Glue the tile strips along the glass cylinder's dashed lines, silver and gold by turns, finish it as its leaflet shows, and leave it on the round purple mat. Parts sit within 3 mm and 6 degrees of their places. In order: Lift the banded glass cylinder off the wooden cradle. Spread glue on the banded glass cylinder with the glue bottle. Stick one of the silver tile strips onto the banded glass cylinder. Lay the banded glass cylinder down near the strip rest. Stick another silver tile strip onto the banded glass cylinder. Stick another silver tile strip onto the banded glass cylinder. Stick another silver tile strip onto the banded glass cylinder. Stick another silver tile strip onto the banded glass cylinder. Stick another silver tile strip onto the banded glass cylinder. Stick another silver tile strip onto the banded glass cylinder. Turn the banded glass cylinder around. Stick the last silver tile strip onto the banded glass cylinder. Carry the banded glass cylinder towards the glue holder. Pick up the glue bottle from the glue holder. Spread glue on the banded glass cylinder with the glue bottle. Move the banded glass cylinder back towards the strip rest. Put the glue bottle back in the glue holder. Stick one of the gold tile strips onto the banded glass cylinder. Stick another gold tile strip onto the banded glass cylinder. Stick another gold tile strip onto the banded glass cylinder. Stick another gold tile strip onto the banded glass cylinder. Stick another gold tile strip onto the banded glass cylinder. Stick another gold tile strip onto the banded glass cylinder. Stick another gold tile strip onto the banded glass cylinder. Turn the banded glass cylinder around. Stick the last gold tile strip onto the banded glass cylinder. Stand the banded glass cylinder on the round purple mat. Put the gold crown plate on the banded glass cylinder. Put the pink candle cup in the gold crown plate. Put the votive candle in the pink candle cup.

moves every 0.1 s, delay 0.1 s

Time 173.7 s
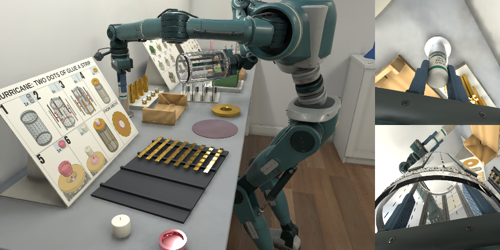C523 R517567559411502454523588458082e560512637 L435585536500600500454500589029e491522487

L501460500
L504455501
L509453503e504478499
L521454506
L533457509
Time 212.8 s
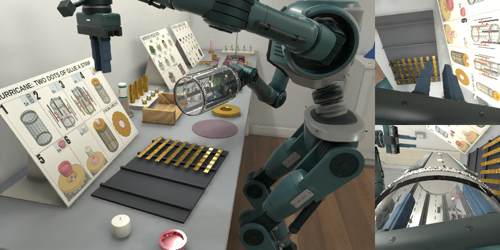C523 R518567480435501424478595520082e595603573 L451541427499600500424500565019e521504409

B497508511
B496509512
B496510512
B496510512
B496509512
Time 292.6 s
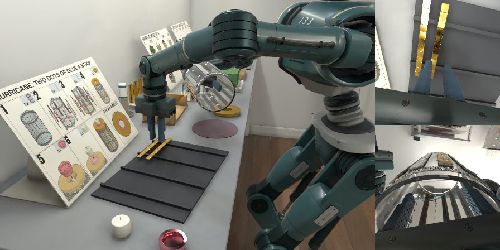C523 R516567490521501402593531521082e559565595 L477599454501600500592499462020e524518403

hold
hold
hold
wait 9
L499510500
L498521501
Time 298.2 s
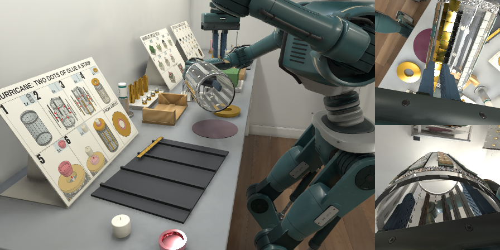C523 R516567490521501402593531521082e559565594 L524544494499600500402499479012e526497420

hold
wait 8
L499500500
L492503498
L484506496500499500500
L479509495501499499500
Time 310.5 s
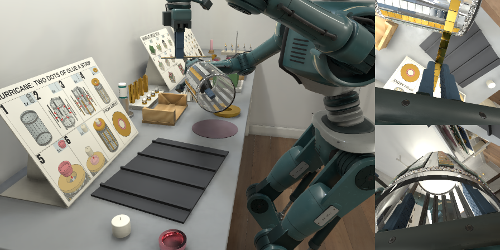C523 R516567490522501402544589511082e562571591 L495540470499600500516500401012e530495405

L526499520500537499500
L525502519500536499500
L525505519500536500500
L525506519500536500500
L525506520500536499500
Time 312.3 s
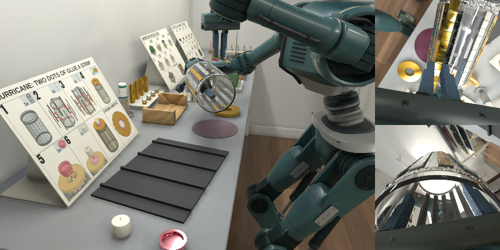C523 R516567490522501402544589511082e562571591 L524544494500600501403501477012e525500420

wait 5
L492503498
L483506496500500501500
L478510495
L479511495500499501500
L487512496
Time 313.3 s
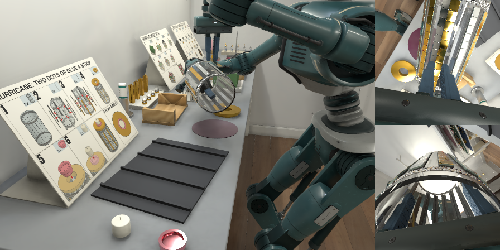C523 R516567490522501402544589511082e562571591 L517547492500600501403500477012e525502418

L495511499
L500506500
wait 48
L500501500
hold
hold
L501501500
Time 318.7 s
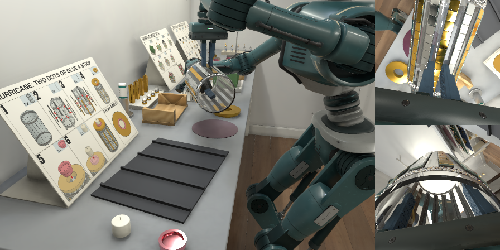C523 R516567490522501402544589511082e562571591 L515551492499600501403499477012e524504417

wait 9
L500501500500500500514
L500501500500500500504
L501495499
L502485498
L501478487
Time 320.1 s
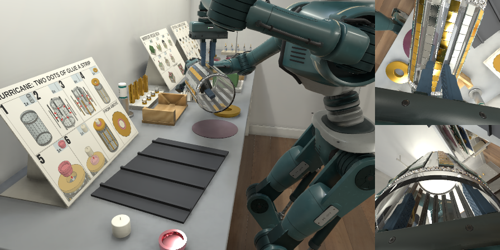C523 R516567490522501402544589511082e562571591 L515550491499600501403500477016e524504417

L503478471
R501499501503500500500 L504484457
R503500502510500502500 L504491451499500499500
R505500505519500504500e492471516 L504496449
R507501508526500505500e488461517 L505497449
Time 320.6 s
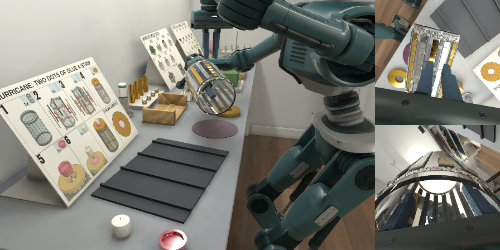C523 R517568491522514403541588522082e561568593 L517541472500600501403500476016e528502402

R507500509529500506500 L505496448
R507499510530500507500 L505496448e525505457
R507499512530500507500 L504497449e528505459
R507498513530500506500 L504497450e532501462
R506498513530501506500 L504497456e531500468
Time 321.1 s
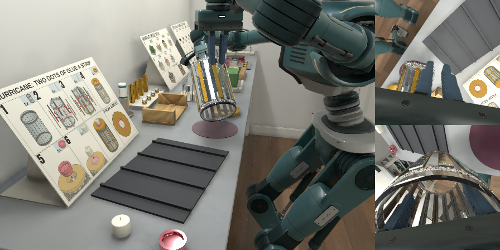C523 R521569496516568429531565569082e552547598 L519540445500600501403500477016e541505378

R505498513529501507500 L504497465
R505500513528500506500 L503498477
R505501513527500505500 L501499490
R505505513526500505500 L500500498
R505511512524500505500
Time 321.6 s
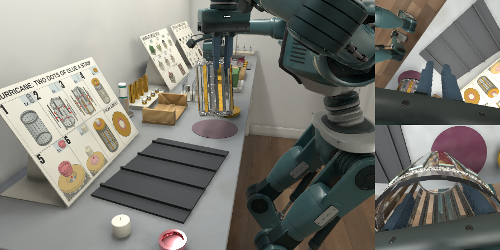C523 R523570504505597477526521594082e540530589 L521539431500600500403500477016e552507367

R504516509518500504500
R502520505509500502500
R501517502503500500500
R501508500
hold
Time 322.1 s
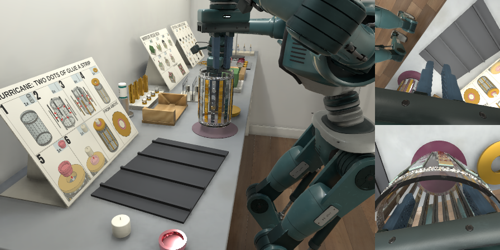C523 R525580507500600501525500597082e535529581 L521539432500600500403500477016e552507367

hold
hold
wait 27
R501499500500500501500
R502501501
R502502501500500501500
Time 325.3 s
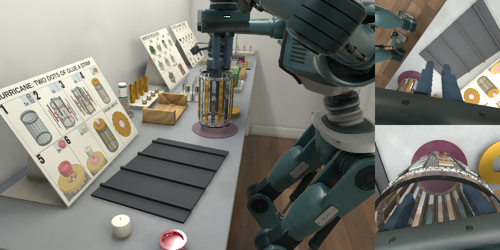C523 R525580507500600500525500597082e535529581 L521539431500600500403500477016e552507367

R502502501500500501500
R501503501500500501500
R501503501
R501503501
R501503500
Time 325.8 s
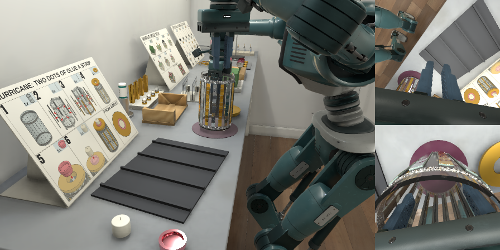C523 R526583508498600500525501597082e535531582 L521539431500600500403500477016e552507367

R501504500
R500503500500500501500
R500503500
R500503500
R501505500
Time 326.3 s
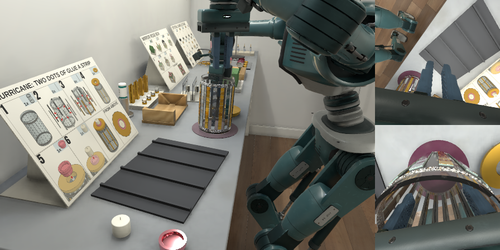C523 R526586508497600500525501597082e536532582 L521539431500600500403500477016e552507367

R500500500
hold
hold
hold
hold
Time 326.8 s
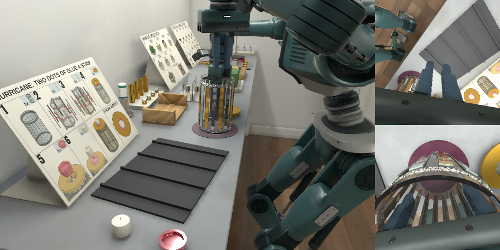C523 R525586508498600500525501597082e536532582 L521539431500600500403500477016e552507367

hold
R501500500500500500490
R501500500500500500490
R501500500500500501467
hold
hold
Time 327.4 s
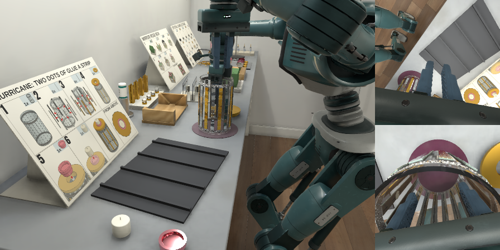C523 R526586508498600500525501597072e536532582 L521539431500600500403500477016e552507367

hold
hold
hold
R500499500
R500492500
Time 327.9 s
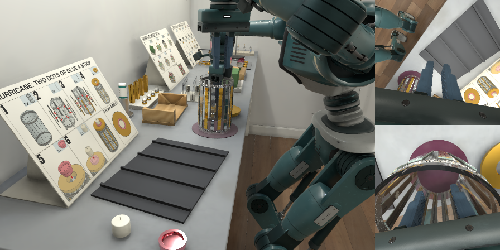C523 R526586508497600500525501597045e536532582 L521539431500600500403500477016e552507367

R500482500
R500471500
R501463500
R501458500
R500457500
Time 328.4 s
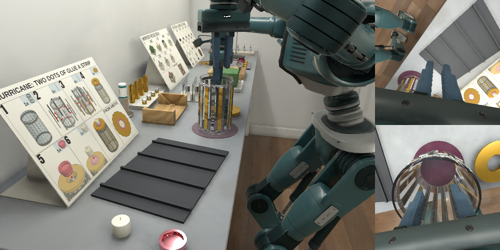C523 R526572508497600500525501597045e535526582 L521539431500600500403500477016e552507367

R500463500
R500472500
R501484500
R500494500
hold
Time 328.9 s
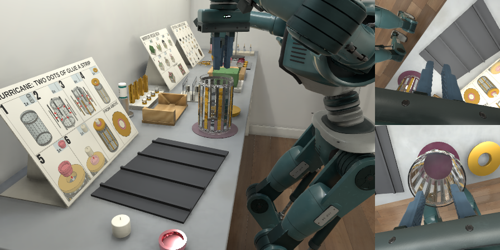C523 R526557508497600500525501597045e535518581 L521539431500600500403500477016e552507367

hold
R501497507500509500515
R502494516500518499500
R502492523499526499500
R502492527499532500500e519492524
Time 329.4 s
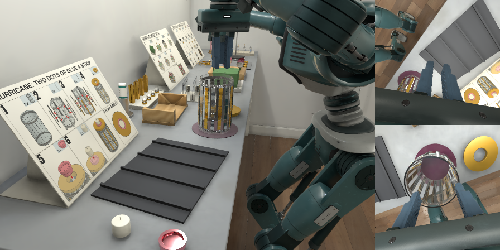C523 R526555512498600500542501591060e537517583 L521539431500600500403500477016e552507367

R503495530500535500500
R504499530500535499500
R503505530499535499500
R502512530499535500500
R503522530500535500500
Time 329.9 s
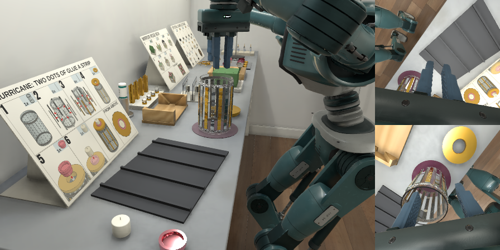C523 R528555528499600500588501547060e548516596 L521539431500600500403500477016e552507367

R503530528500534499500
R502537525499530499500
R501542522499526500500
R502544520500524500500
R502544520500523500500e520513510
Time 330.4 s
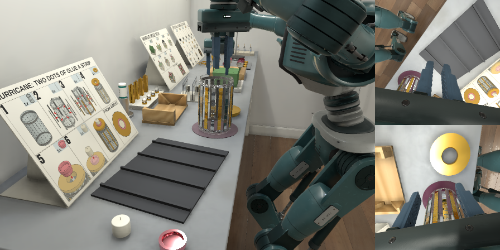C523 R529574542500600500600500492060e561524608 L521539431500600500403500477016e552507367

R501544520500522500500e520511510
R501543519500522500500
R502537516500519500500
R501528512499514500500
R501515507500508501500
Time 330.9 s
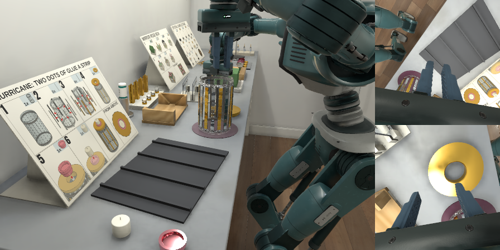C523 R530596551501600500589500455060e571531612 L521539431500600500403500477016e552507367

hold
R500500500500500500500
hold
hold
R502507500
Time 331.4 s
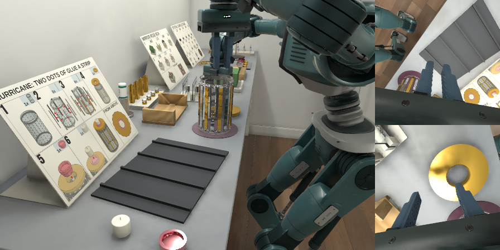C523 R530598552500600500587500451060e572532613 L521539431500600500403500477016e552507367

R503515501
R503522501
R501526500
R500524500
R500519500
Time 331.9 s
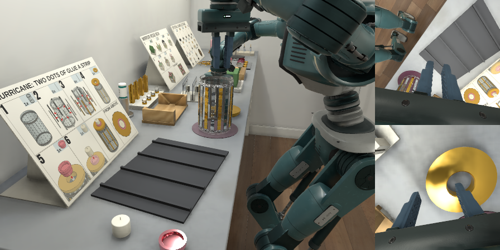C523 R531608553501600500587500451060e572535613 L521539431500600500403500477016e552507367

R500511500
hold
hold
R500499500500500501472
hold
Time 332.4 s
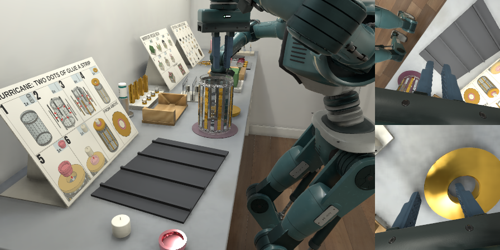C523 R531612553500600500587500451060e571537612 L521539431500600500403500477016e552507367

R500500500
hold
hold
hold
hold
R500500500500500500492
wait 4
R500488500
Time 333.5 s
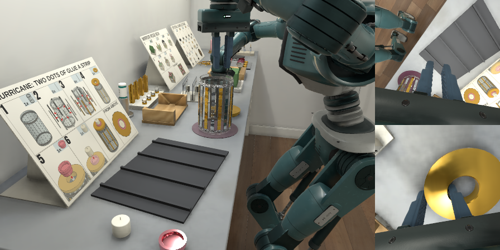C523 R531612553500600500587500451038e572537612 L521539431500600500403500477016e552507367

R500475500
R500461498
R500452496e500482502
R500445494
R500443493
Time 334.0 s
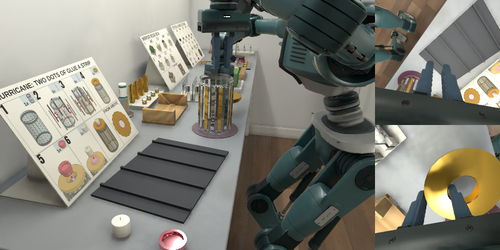C523 R531594552499600500587501451038e573532613 L521539431500600500403500477016e552507367

R500442492
R499442491
R499443487
R499446481
R497456469e468477481
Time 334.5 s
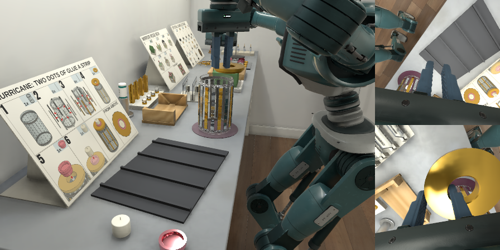C523 R530563546499600500587501451038e568523611 L521539432500600500403500477016e552507367

R496468457e460476472
R495483448500500499500e455481463
R494495443e456487459
R494506446e462492459
R495512452
